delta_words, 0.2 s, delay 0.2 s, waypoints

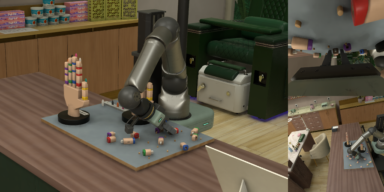R 112 636 1611, 65 64 40, -52 0 85, 27. Base. Camera 670, 1 30 95, 100 -3 0

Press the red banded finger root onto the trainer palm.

R down 3 tipaway 0 close 27 B499500500
